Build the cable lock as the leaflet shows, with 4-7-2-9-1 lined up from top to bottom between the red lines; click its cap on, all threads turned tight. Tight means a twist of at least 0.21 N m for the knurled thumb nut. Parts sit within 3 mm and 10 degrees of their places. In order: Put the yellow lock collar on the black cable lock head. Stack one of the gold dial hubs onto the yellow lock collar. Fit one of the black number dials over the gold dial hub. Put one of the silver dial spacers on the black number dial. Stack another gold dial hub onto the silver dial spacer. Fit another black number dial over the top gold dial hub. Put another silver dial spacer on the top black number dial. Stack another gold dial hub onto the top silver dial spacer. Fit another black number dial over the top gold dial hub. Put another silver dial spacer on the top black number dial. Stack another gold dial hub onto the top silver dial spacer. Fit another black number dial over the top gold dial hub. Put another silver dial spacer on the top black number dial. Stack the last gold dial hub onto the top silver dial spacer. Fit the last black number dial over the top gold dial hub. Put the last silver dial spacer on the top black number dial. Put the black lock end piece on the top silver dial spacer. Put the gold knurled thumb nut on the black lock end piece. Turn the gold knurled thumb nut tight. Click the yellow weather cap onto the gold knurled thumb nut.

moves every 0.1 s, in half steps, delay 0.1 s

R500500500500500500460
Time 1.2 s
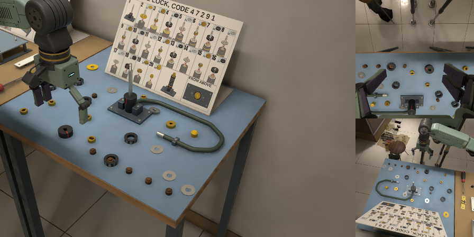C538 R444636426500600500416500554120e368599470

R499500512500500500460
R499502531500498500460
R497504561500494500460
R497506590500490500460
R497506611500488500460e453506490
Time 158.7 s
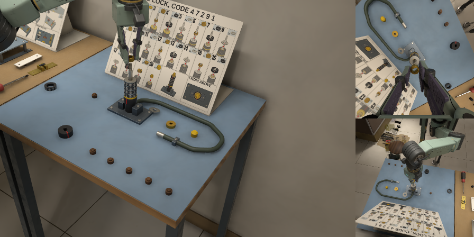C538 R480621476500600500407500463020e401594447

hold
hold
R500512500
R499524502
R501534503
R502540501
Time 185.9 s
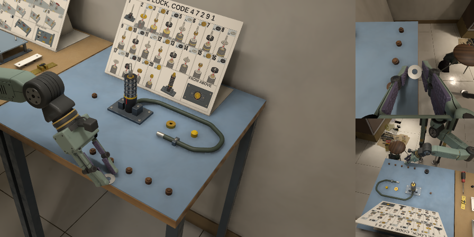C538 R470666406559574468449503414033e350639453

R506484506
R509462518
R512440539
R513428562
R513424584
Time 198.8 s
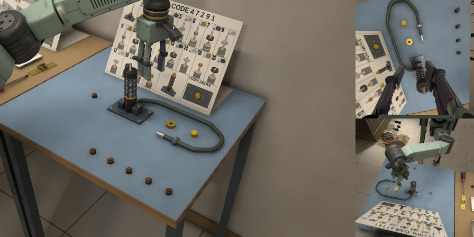C538 R498630467500600500441500419050e417601445

R536568483501412498500
R536568483500412500500
R536570483498418499500
R533570484499428497500
R524560490501444498500
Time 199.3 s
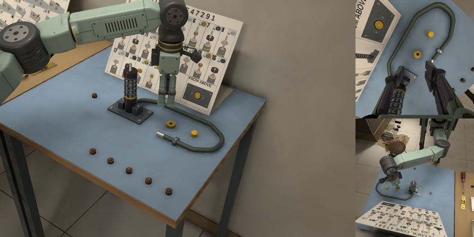C538 R508649463500600500516500401050e421608446

R516546491500462500500
R511534495500480500500
R504524498
R500512500
hold
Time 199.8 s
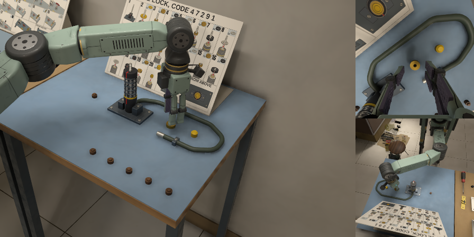C538 R511660461500600500540500408050e423611446

R500500500
hold
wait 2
R501514498500500500489
R501528498
R500532500
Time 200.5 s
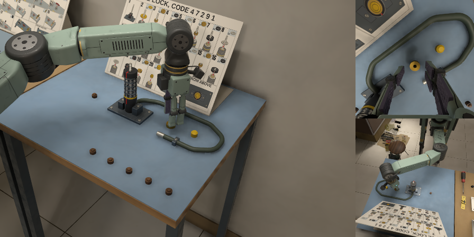C538 R511662461500600500539500408046e423613447

R502526501
R500514500
hold
R500500500
hold
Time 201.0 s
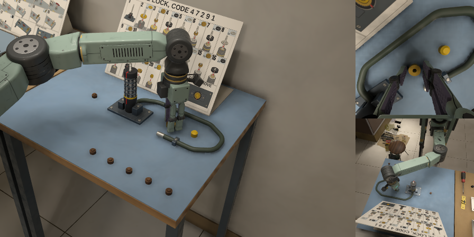C538 R511666461500600500539500408039e422614447

hold
hold
R500500500500500500484
hold
hold
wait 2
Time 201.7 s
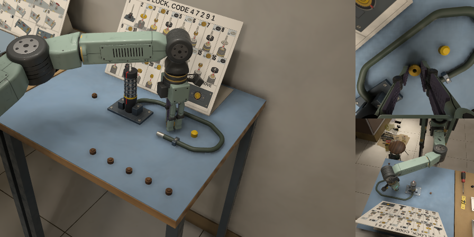C538 R511666461500600500539500408027e422614447

hold
R500492500500498500494
R500480500
R497468501500490500500
R496462502500476500500
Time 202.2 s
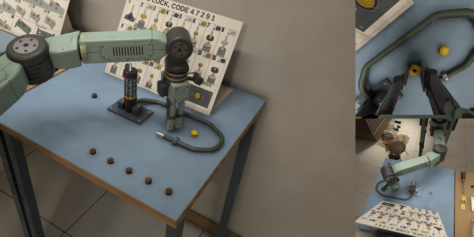C538 R511663461500600500541500409026e423612447

R492456504500456500500
R483446508500436500500
R476440510500422500500
R472444513500416500500
R471448514500412500500
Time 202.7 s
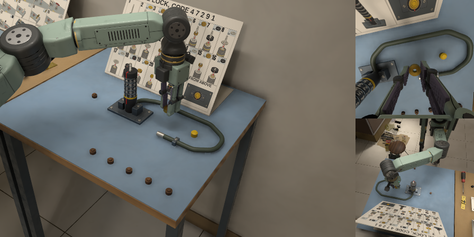C538 R507650463500600500582500443026e419604445

R471452514500410500500
R471452514500410500500
R471454514500410500500
R472454513500412500500
R471454514499410502500
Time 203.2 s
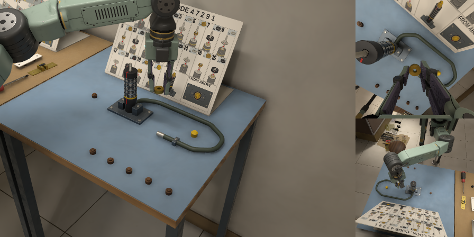C538 R499637467500600501597500524026e413595444

R468452515500410500500
R466454515500412500500
R460454519500412500500e476478496
R455460520500418500500e472492505
R455472520499430502500
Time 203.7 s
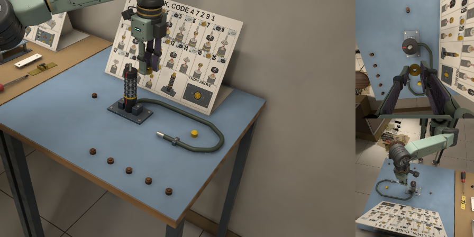C538 R489624471500600501547499588026e407589443

R460486519499448502500
R467492516500466500500
R475496512
R483500508500498500500
hold
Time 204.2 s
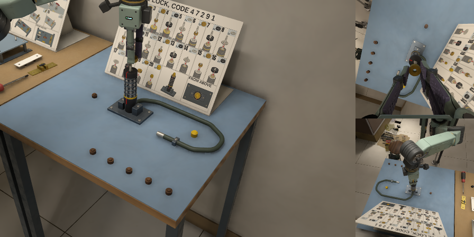C538 R480621475500600500514500599026e400587443

hold
hold
hold
hold
R500500500500488500500
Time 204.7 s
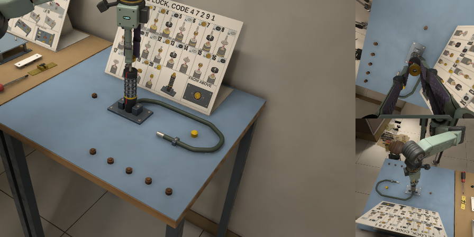C538 R480621476500600500514500599026e400587443

R500502500498474499500
R500504500498470499500
R500506500500470500500
R500514500500482500500
R500524500
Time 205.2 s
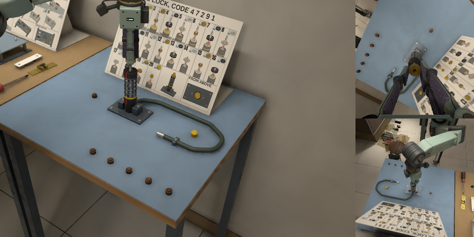C538 R480623476500600500491500600026e399586443

R499528502500498500500
R500526500
R501516498
hold
hold
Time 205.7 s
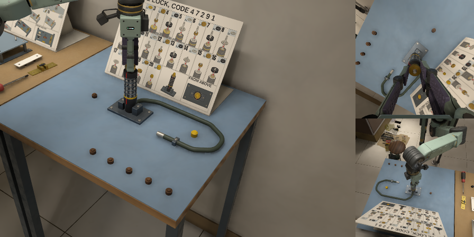C538 R479627476500600500490500600026e398588444

R500504500500550500500
R500504500500600500500
R502504501500618500500
R502504501500622500500
R502504501500620500500
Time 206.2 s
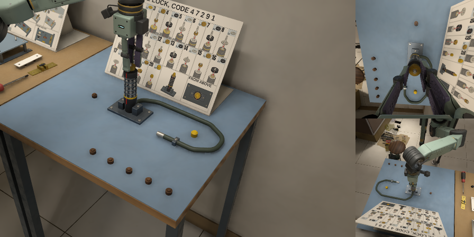C538 R479628476500600500565500576026e398592447

R502502501500620500500
R502502501500620500500
R502502501500622500500
R502502501500620500500
R502502501500622500500
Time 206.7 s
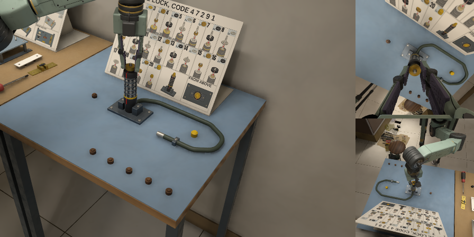C538 R480628476500600500597500474026e399596449

R503502499500620500500
R503502499500620500500
R501502498500618500500
R501502498500620500500
R501500498500620500500
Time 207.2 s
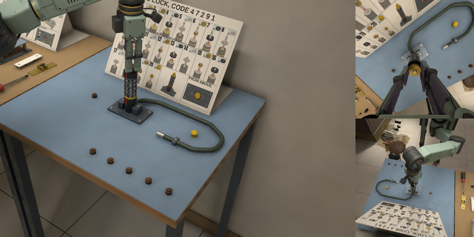C538 R480628476500600500518500402026e400600450

R501500498500620500500
R501500498500620500500
R501500498500620500500e498498499
R500500500500618500500
R500500500500616500500
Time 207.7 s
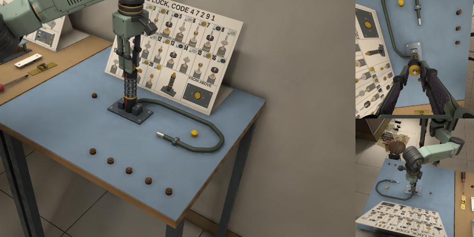C538 R480628476500600500419500441026e400601451

R500500500500618500500
R500500500500618500500e497492498
R500500500500618500500
R500500500500620500500
R500500500500618500500
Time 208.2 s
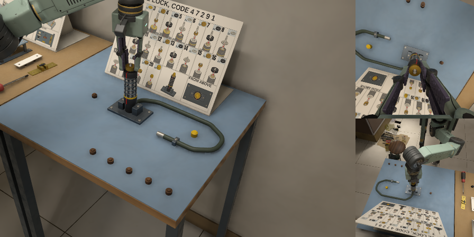C538 R480628476500600500412500548026e400602451

R500500500500610500500
R500500500500570500500
R500500500500526500500
hold
hold
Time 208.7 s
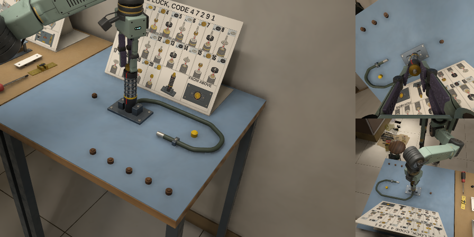C538 R480628476500600500448500586026e401604452

R500500500500498500510
R500500500500500500509
R500500500500500500500
hold
R500500500500492500500
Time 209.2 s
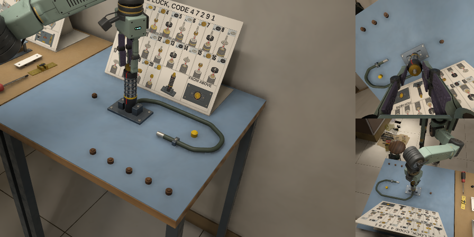C538 R480628476500600500448500585035e401604452

R500500500500450500500
R502500501500406500500
R502500501500386500500
R500500500500380500500
R500500500500380500500
